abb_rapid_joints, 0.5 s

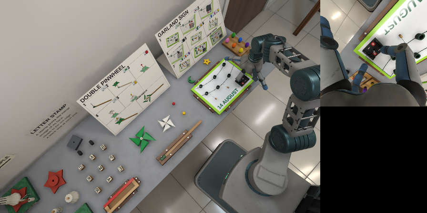R joints 74 -37 20 106 0 54 -31, 406 -385 64, 0 0 -100, 99 -11 0, 160, tips 0 -126 136, 39 0 158, 0 126 136, -39 0 158. Torso joints 521. Base. Camera 340 221 1040, 29 -18 -94, -75 -65 -11
MoveAbsJ [74.0,-37.1,20.2,106.3,0.0,53.5,-30.6], vmax, fine, tool0;
g_MoveTo 160.4;
Set_thumb [0.0,-126.2,135.8];
Set_index [38.7,0.0,157.5];
Set_middle [0.0,125.8,135.9];
Set_ring [-39.0,0.0,157.8];
Set_torso [520.9];
Set_base [0.0,0.0,0.0];

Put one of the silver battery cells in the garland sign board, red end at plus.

MoveAbsJ [72.1,-25.1,34.5,81.2,-0.1,64.3,-40.1], vmax, fine, tool0;
Set_thumb [0.0,-126.1,136.0];
Set_index [38.6,0.0,157.6];
Set_middle [0.0,126.1,135.6];
Set_ring [-39.4,0.0,157.9];
